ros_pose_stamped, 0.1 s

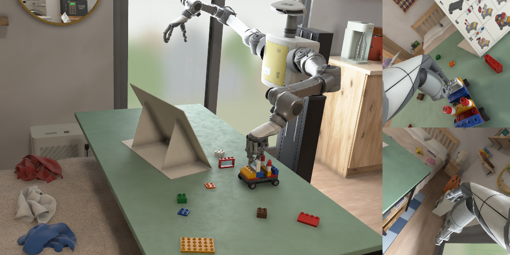R 509 -446 332, 0 0 -100, 100 0 0, 104, tips 9 -10 133, 25 112 135, 6 113 135, -11 113 131. L 636 745 102, 4 1 -100, -100 -3 -4, 2, tips 16 -37 133, 17 -62 135, 7 -48 68, -11 -47 60. Base. Camera 1443 2004 749, -37 -86 -34, -92 38 6
right_pose: {position: {x: 0.5092, y: -0.4457, z: 0.3319}, orientation: {x: -0.708, y: -0.707, z: -0.002, w: 0.001}}
right_gripper: {position: 0.1037}
right_thumb: {thumb_x: 0.0088, thumb_y: -0.0100, thumb_z: 0.1331}
right_index: {index_x: 0.0249, index_y: 0.1123, index_z: 0.1349}
right_middle: {middle_x: 0.0065, middle_y: 0.1127, middle_z: 0.1353}
right_ring: {ring_x: -0.0114, ring_y: 0.1131, ring_z: 0.1313}
left_pose: {position: {x: 0.6360, y: 0.7453, z: 0.1022}, orientation: {x: -0.716, y: 0.698, z: -0.010, w: 0.017}}
left_gripper: {position: 0.0018}
left_thumb: {thumb_x: 0.0165, thumb_y: -0.0374, thumb_z: 0.1332}
left_index: {index_x: 0.0173, index_y: -0.0623, index_z: 0.1350}
left_middle: {middle_x: 0.0072, middle_y: -0.0484, middle_z: 0.0677}
left_ring: {ring_x: -0.0109, ring_y: -0.0469, ring_z: 0.0602}
base: {forward: 0.0000, left: 0.0000, turn_left: 0.000}

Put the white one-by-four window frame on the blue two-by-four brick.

right_pose: {position: {x: 0.5096, y: -0.4454, z: 0.3318}, orientation: {x: -0.707, y: -0.707, z: -0.001, w: 0.001}}
right_thumb: {thumb_x: 0.0088, thumb_y: -0.0099, thumb_z: 0.1331}
right_index: {index_x: 0.0249, index_y: 0.1122, index_z: 0.1349}
right_middle: {middle_x: 0.0065, middle_y: 0.1127, middle_z: 0.1354}
right_ring: {ring_x: -0.0114, ring_y: 0.1130, ring_z: 0.1314}
left_pose: {position: {x: 0.6354, y: 0.7447, z: 0.0937}, orientation: {x: -0.716, y: 0.698, z: -0.010, w: 0.015}}
left_gripper: {position: 0.0000}
left_thumb: {thumb_x: 0.0199, thumb_y: -0.0675, thumb_z: 0.1198}
left_index: {index_x: 0.0232, index_y: -0.0318, index_z: 0.1198}
left_middle: {middle_x: 0.0072, middle_y: -0.0483, middle_z: 0.0676}
left_ring: {ring_x: -0.0109, ring_y: -0.0470, ring_z: 0.0602}
